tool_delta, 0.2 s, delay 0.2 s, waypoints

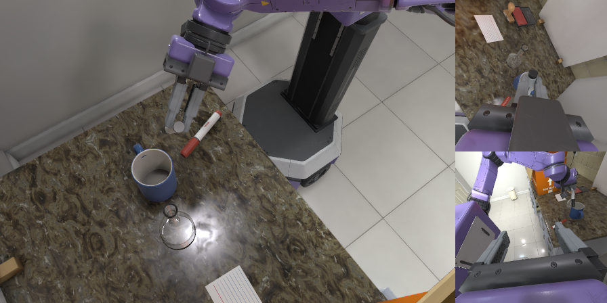R -44 407 740, 48 42 -77, -85 2 -52, 94. L -66 525 312, -34 68 -65, -93 -37 10, 15. Camera 754, 2 90 44, 100 -3 0

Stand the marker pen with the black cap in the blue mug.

R500500500 L508547525483513555485
